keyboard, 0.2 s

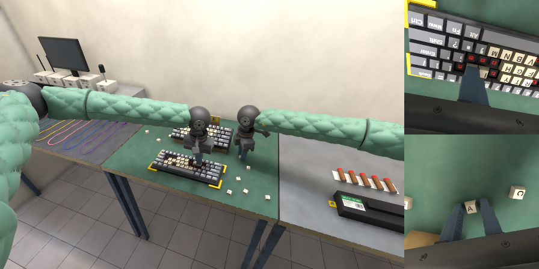R 180 562 587, 0 100 0, 14 0 -99, 28. L -13 533 524, 0 100 0, -95 0 33, 0. Camera 576, 0 60 80, 100 0 0

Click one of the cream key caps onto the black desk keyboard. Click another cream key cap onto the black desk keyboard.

R> f1 L> f3
